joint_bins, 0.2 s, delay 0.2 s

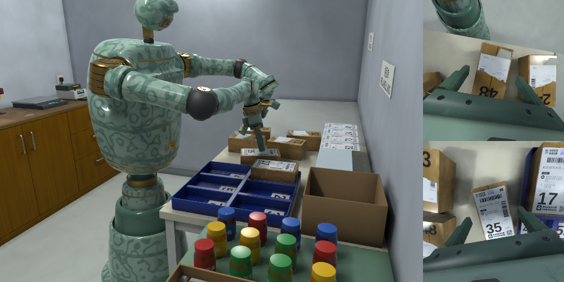R joints 86 2 -87 86 97 -105 -79, 488 76 101, 23 7 -97, 28 -96 0, 100. L joints 91 53 -94 108 141 -119 -87, 387 258 103, -40 2 -91, 6 100 0, 102. Torso joints 292. Base. Camera 753 -1065 475, -36 88 -30, 93 37 -2

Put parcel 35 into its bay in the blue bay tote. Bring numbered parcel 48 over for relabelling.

125 128 127 126 124 131 126 232 123 127 128 126 122 132 125 236 128 128 128 128
